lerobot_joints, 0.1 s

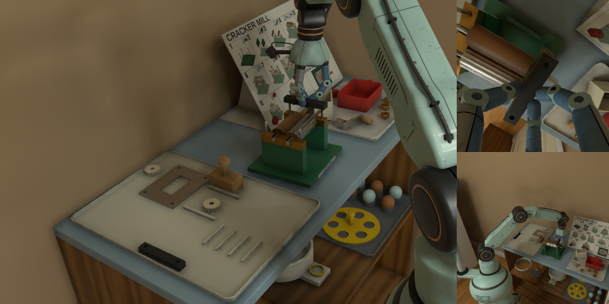R joints 66 42 68 12 70 39, 258 -545 149, 5 8 -100, -33 -94 -9, 16, tips 0 -23 147, 9 7 145, -10 8 144. Torso joints 279. Base. Camera 113 622 713, 25 -82 -52, -97 -24 -9
{"j1.pos": 66.1, "j2.pos": 42.1, "j3.pos": 67.8, "j4.pos": 12.1, "j5.pos": 70.3, "j6.pos": 38.7, "grip.pos": 11, "thumb_x.pos": 0.0, "thumb_y.pos": -23.2, "thumb_z.pos": 147.5, "index_x.pos": 9.2, "index_y.pos": 7.4, "index_z.pos": 144.5, "middle_x.pos": -9.8, "middle_y.pos": 7.6, "middle_z.pos": 144.0, "t1.pos": 278.6, "forward.pos": 0.0, "left.pos": 0.0, "turn_left.pos": 0.0}

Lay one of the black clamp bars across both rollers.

{"j1.pos": 66.0, "j2.pos": 42.4, "j3.pos": 68.2, "j4.pos": 12.2, "j5.pos": 69.7, "j6.pos": 38.6, "grip.pos": 0, "thumb_x.pos": 0.0, "thumb_y.pos": -8.2, "thumb_z.pos": 140.5, "index_x.pos": 11.2, "index_y.pos": -0.6, "index_z.pos": 142.5, "middle_x.pos": -11.3, "middle_y.pos": -1.0, "middle_z.pos": 142.2, "t1.pos": 278.6, "forward.pos": -0.3, "left.pos": -0.1, "turn_left.pos": 0.0}
